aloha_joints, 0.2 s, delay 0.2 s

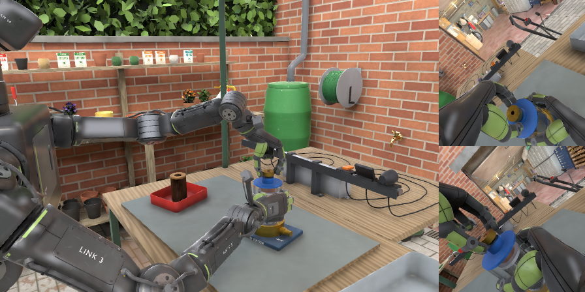R joints 46 7 -49 67 38 -15 82, 653 105 135, 20 96 -20, 98 -21 0, 75, tips 16 2 124, 21 91 125, 4 93 125, -12 94 122, -27 91 108. L joints 81 18 -65 71 44 -86 51, 653 100 210, 0 2 -100, -99 -12 0, 39, tips 15 -20 124, 23 -74 125, 7 -74 125, -10 -40 66, -21 -39 59. Torso joints 454. Base. Camera 255 -746 540, 28 92 -26, 96 -29 -3
[1.417, 0.306, -1.135, 1.236, 0.761, -1.499, 0.898, 0.40, 0.015, -0.020, 0.124, 0.023, -0.074, 0.125, 0.007, -0.074, 0.125, -0.010, -0.040, 0.066, -0.021, -0.039, 0.059, 0.798, 0.123, -0.860, 1.163, 0.669, -0.255, 1.425, 0.79, 0.016, 0.002, 0.124, 0.021, 0.091, 0.125, 0.004, 0.093, 0.125, -0.012, 0.094, 0.122, -0.027, 0.091, 0.108, 0.454, 0.000, 0.000, 0.000]

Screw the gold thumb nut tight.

[1.418, 0.305, -1.134, 1.236, 0.761, -1.501, 0.899, 0.31, 0.015, -0.025, 0.124, 0.023, -0.069, 0.125, 0.007, -0.069, 0.125, -0.010, -0.040, 0.066, -0.021, -0.039, 0.059, 0.798, 0.124, -0.861, 1.160, 0.673, -0.260, 1.427, 0.63, 0.015, 0.035, 0.121, 0.020, 0.074, 0.125, 0.004, 0.084, 0.125, -0.011, 0.088, 0.122, -0.028, 0.091, 0.108, 0.454, 0.000, 0.000, 0.000]
